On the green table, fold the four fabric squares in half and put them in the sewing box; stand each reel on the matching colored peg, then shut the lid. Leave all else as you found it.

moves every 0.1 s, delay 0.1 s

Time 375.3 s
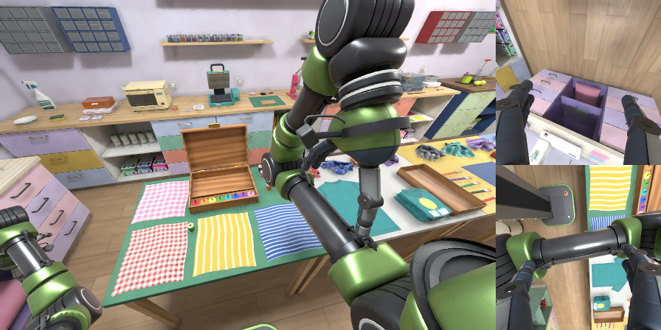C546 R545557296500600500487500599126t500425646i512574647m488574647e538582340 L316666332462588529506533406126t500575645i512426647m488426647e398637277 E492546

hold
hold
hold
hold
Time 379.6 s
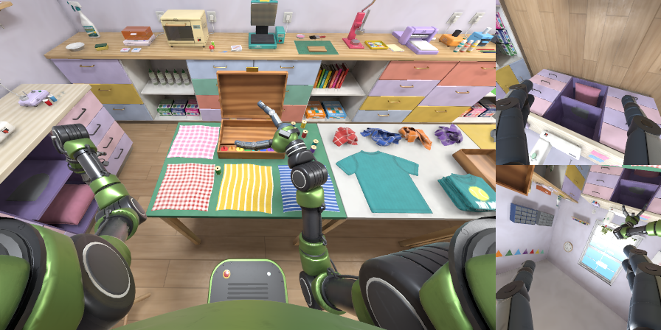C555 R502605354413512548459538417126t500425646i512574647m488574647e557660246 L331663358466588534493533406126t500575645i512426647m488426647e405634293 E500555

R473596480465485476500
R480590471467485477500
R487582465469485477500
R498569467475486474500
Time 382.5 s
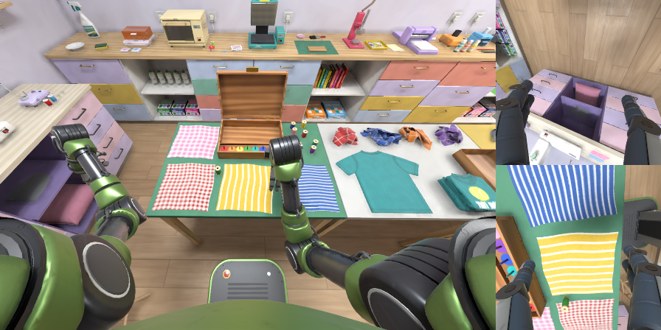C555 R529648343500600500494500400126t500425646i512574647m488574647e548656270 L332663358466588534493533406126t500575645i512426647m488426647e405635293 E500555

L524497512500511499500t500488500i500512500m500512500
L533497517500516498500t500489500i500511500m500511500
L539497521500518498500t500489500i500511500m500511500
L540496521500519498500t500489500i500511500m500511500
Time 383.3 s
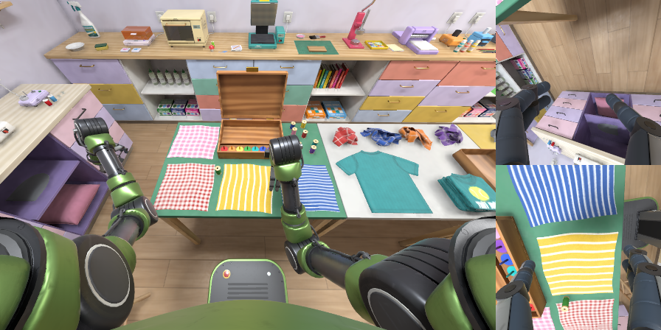C555 R529648343500600500494500400126t500425646i512574647m488574647e548655270 L355661370485589542458533415076t500547646i512454647m488454647e415639294 E500555

L544496514500520499500t500497500i500503500m500503500
L543497512499520499500t500496499i500505500m500505500
L542497512499520499500t500492499i500507500m500507500
L542496511499520499500t500479496i500516498m500516498
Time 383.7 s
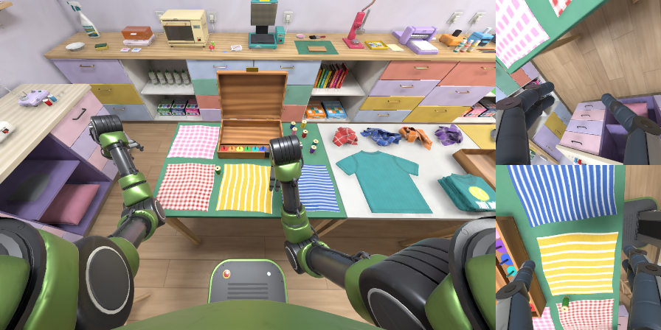C555 R529648343500600500494500400126t500425646i512574647m488574647e548655270 L371660376497590544439533428069t500543646i512457647m488457647e421641294 E500555

L541496508499520499500t500495500i500504500m500504500
L541496506499520500500t500506501i500496500m500496500
L542496504499520500500i500492501m500492501
L543496503499520500500
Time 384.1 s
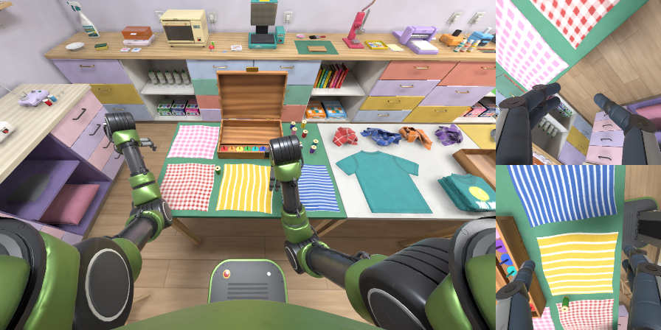C555 R529648343500600500494500400126t500425646i512574647m488574647e548655270 L386659379509591542423532445058t500537645i512462646m488462646e426643294 E500555

L542496502498520500500
L541497502498520501500
L539496500499520501500
L538496498499520501500
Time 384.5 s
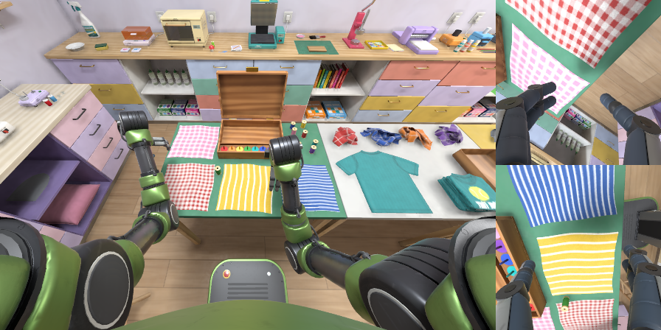C555 R529648343500600500494500400126t500425646i512574647m488574647e548655270 L402658380518592536411531466065t500542646i512459647m488459647e431644293 E500555

L539496496499520501500
L539496495499520501500
L538496495499520502500
L537496494499520502500
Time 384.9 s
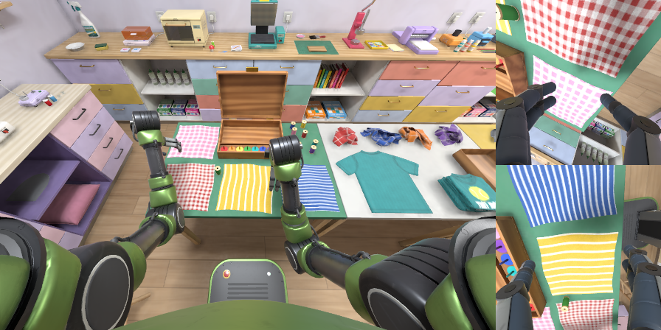C555 R529648343500600500494500400126t500425646i512574647m488574647e548655270 L414657378524592530405529486065t500542646i512459647m488459647e435646292 E500555

L536496493499520502500
L534496491499519502500
L533495490499519502500
L533496489499520503500
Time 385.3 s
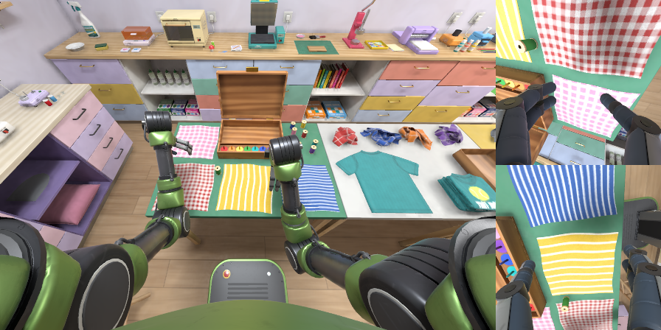C555 R529648343500600500494500400126t500425646i512574647m488574647e548655270 L427656376528593522404526510065t500542646i512459647m488459647e440647290 E500555

L533496489499520503500
L532496489499520503500
L530496488500520503500
L529496487500519504500
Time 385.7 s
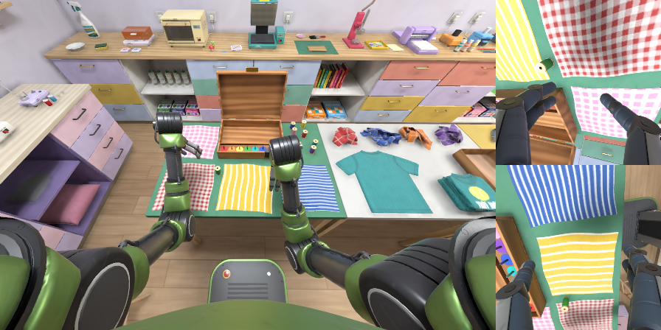C555 R529648343500600500494500400126t500425646i512574647m488574647e548655270 L439655372529595514409523534065t500542646i512459647m488459647e444649288 E500555

L528496486500519504500
L528495485500520504500
L527495485500520504500
L526495485500520504500
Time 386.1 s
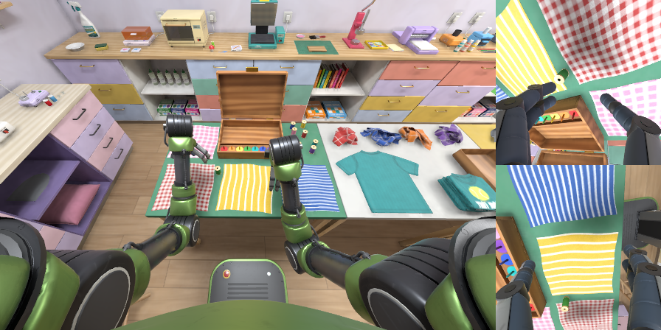C555 R529648343500600500494500400126t500425646i512574647m488574647e547655270 L451654366526596506421518558065t500542646i512459647m488459647e449650285 E500555

L524496485500519504500
L523496485500519505500
L522495485501519505500
L522495484501519505500
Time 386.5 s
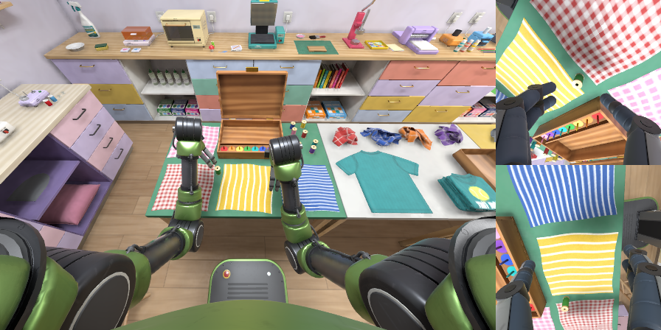C555 R529648343500600500494500400126t500425646i512574647m488574647e547655270 L459652361521598501436513576065t500542646i512459647m488459647e452652282 E500555

L521495483501519505500
L521496483501519505500
L520495484502519505500
L519495484502519505500
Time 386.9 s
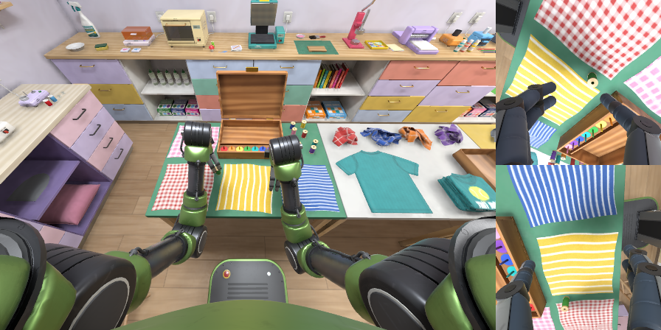C555 R529648343500600500494500400126t500425646i512574647m488574647e547655270 L467651355514599498456508589065t500542646i512459647m488459647e454653278 E500555

L518494484502519506500
L517494484502519506500
L516494485502518506500
L515495485502517505500
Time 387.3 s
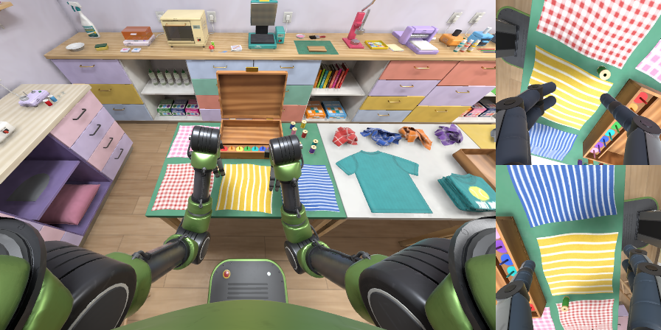C555 R529648343500600500494500400126t500425646i512574647m488574647e547655270 L473649350507600498475503597065t500542646i512459647m488459647e456654276 E500555

L512496488502514504500
L508497491501510503500
L504498495
hold
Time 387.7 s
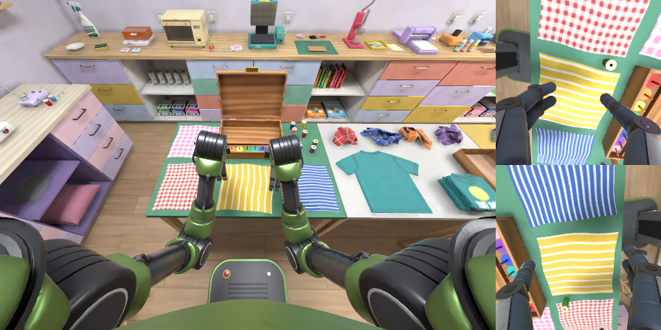C555 R529648343500600500494500400126t500425646i512574647m488574647e547656270 L477648346500600500494500600065t500542646i512459647m488459647e457655273 E500555

hold
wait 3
L500499498
hold
hold
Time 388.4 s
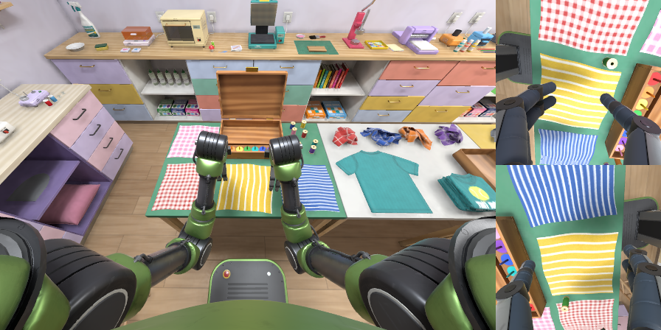C555 R529648343500600500494500400126t500425646i512574647m488574647e547655270 L477647346500600500495500600065t500542646i512459647m488459647e458655273 E500555

hold
R500501499t500504500i500496500m500496500 L500501499
R500503499t500512500i500488500m500488500 L500503499
R500507499 L500506499
R500510499t500511499i500489499m500489499 L500510499
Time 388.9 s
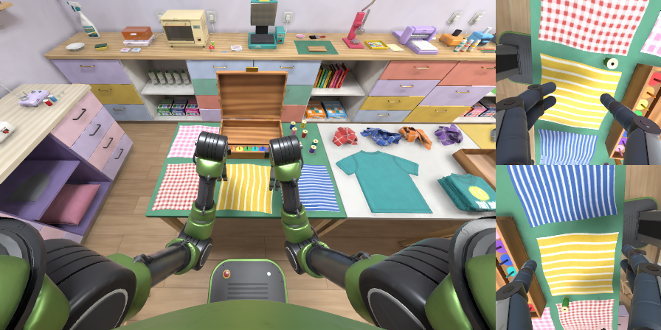C555 R529649343500600500494500400116t500433646i512566647m488566647e548656269 L477648346500600500495500600065t500542646i512459647m488459647e457655272 E500555

R500513499t500511499i500489499m500489499 L500513499
R500515498t500511500i500489500m500489500 L500516499
R499517499t500512500i500488500m500488500 L500517499
R499518499t500513500i500487500m500487500 L500518499
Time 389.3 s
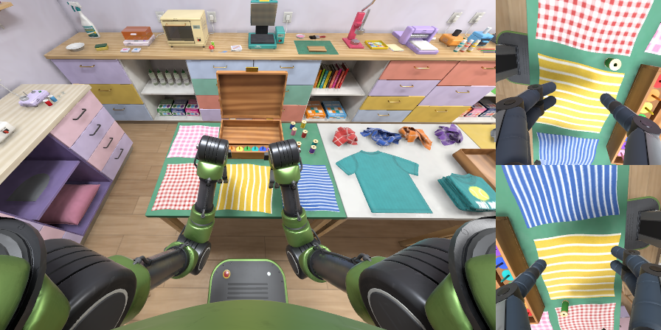C555 R529654343500600500494500400090t500446645i512553646m488553646e549657265 L477653346500600500495500600065t500542646i512459647m488459647e456656268 E500555

R500518499t500504500i500497500m500497500 L500517500
R500517499t500516499i500488500m500488500 L500517499
R500518499t500502500i500499500m500499500 L500518499
R500518499t500515498i500488499m500488499 L501518499
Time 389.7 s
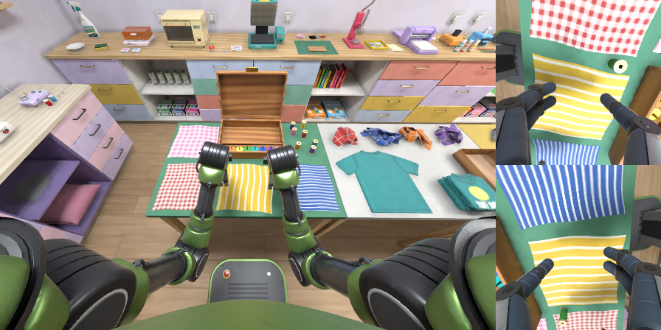C555 R528660343500600500494500400065t500459645i512542647m488542647e551658261 L477660346500600500495500600065t500542646i512459647m488459647e454657264 E500555

R500518499t500497500i500501500m500501500 L501518499
R500517499i500501500m500501500 L500517500
R500517499 L500518499
R500518499 L500517499
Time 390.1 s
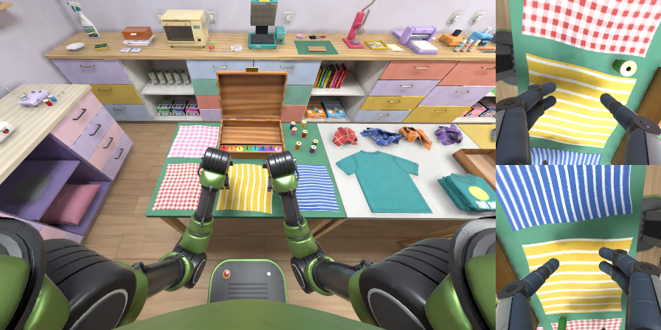C555 R528666343500600500494500400061t500461645i512539646m488539646e552659258 L478666346500600500495500600065t500542646i512459647m488459647e453658261 E500555

R500515499 L500515499
R500513499 L500513499
R500510499 L500510499
R500506499 L500506499
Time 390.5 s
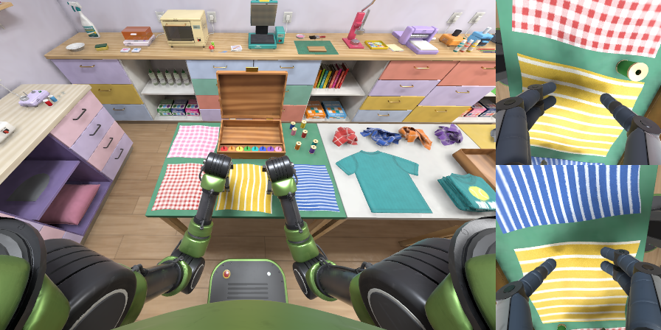C555 R528673343500600500494500400066t500458645i512541646m488541646e553659254 L478672346500600500495500600065t500542646i512459647m488459647e452659258 E500555

hold
hold
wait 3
R499499499
hold
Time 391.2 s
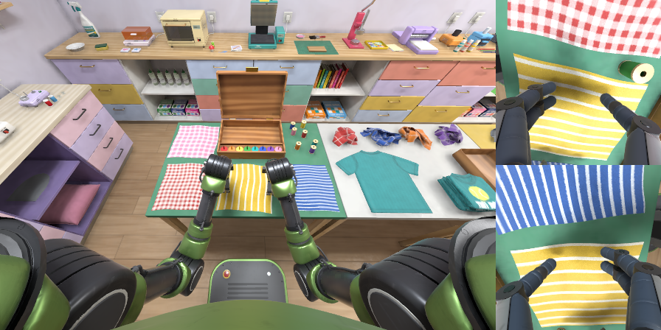C555 R528674343500600500494500400066t500458645i512541646m488541646e553659253 L478674346500600500495500600065t500542646i512459647m488459647e452659257 E500555

hold
hold
R499500500 L500500500500501500500
L500501500
R498501500 L500502500
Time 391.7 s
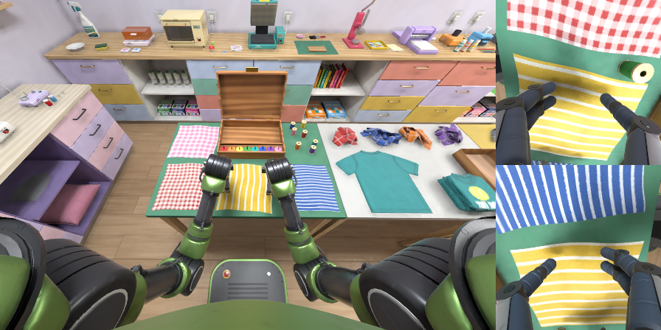C555 R528674343500600500494500400066t500458645i512541646m488541646e553659254 L478674346500600500496500600065t500542646i512459647m488459647e452659257 E500555

R498502500 L500503500500501500500
R497504500500501500500 L499503501501502500500
R496505501 L499504502501503500500
R496505501500501500500 L499504502
